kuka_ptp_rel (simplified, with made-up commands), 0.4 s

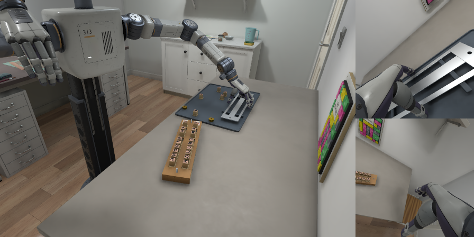R joints 98 74 -63 119 -97 93 -137, 469 -328 1261, 0 0 -100, 100 0 0, 96, tips 15 -12 123, 21 106 124, 4 106 125, -13 107 122, -28 104 102. L joints 60 78 -87 84 60 -31 41, 537 553 886, 0 0 -100, -96 -26 0, 96, tips 15 12 123, 24 -106 124, 6 -106 125, -10 -40 66, -21 -39 59. Torso joints 771. Base. Camera 1046 -487 1434, -59 63 -50, 73 69 1

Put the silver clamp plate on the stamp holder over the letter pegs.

L: GRIP(85.4)
L: SET_thumb({thumb_x -0.1, thumb_y -9.0, thumb_z 0.8})
L: SET_index({index_x -0.1, index_y 10.8, index_z 0.9})
L: SET_middle({middle_x 0.4, middle_y 8.7, middle_z 0.0})
